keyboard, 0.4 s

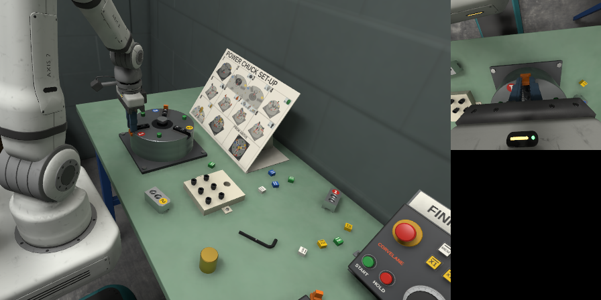R -230 508 800, 0 100 0, -54 0 84, 14. Base. Camera 1474, 7 58 81, 99 -12 0

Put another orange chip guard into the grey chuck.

> z12
